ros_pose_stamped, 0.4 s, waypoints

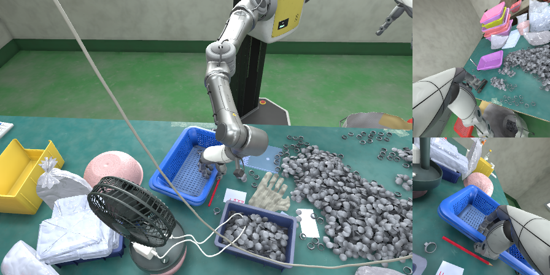R 469 -797 820, -1 -1 -100, -89 -46 1, 16, tips 16 35 133, 24 67 135, 7 67 135, -11 66 131. L 621 -91 1121, 0 0 -100, -100 0 0, 104, tips 9 10 133, 25 -112 135, 6 -113 135, -11 -113 131. Camera 857 -1126 1559, -53 42 -73, 65 76 -3
right_pose: {position: {x: 0.4688, y: -0.7973, z: 0.8203}, orientation: {x: 0.855, y: -0.519, z: -0.002, w: 0.006}}
right_gripper: {position: 0.0157}
right_thumb: {thumb_x: 0.0161, thumb_y: 0.0351, thumb_z: 0.1333}
right_index: {index_x: 0.0244, index_y: 0.0668, index_z: 0.1349}
right_middle: {middle_x: 0.0066, middle_y: 0.0672, middle_z: 0.1346}
right_ring: {ring_x: -0.0113, ring_y: 0.0655, ring_z: 0.1309}
left_pose: {position: {x: 0.6210, y: -0.0905, z: 1.1213}, orientation: {x: 0.707, y: -0.707, z: -0.002, w: 0.000}}
left_gripper: {position: 0.1037}
left_thumb: {thumb_x: 0.0088, thumb_y: 0.0099, thumb_z: 0.1331}
left_index: {index_x: 0.0249, index_y: -0.1125, index_z: 0.1348}
left_middle: {middle_x: 0.0065, middle_y: -0.1126, middle_z: 0.1353}
left_ring: {ring_x: -0.0114, ring_y: -0.1132, ring_z: 0.1313}

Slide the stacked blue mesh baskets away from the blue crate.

right_pose: {position: {x: 0.4343, y: -0.8013, z: 0.8203}, orientation: {x: 0.917, y: -0.398, z: -0.003, w: 0.001}}
right_gripper: {position: 0.0013}
right_thumb: {thumb_x: 0.0167, thumb_y: 0.0479, thumb_z: 0.1295}
right_index: {index_x: 0.0239, index_y: 0.0600, index_z: 0.1324}
right_middle: {middle_x: 0.0065, middle_y: 0.0642, middle_z: 0.1336}
right_ring: {ring_x: -0.0113, ring_y: 0.0638, ring_z: 0.1308}
left_pose: {position: {x: 0.6207, y: -0.0906, z: 1.1216}, orientation: {x: 0.707, y: -0.707, z: -0.001, w: 0.000}}
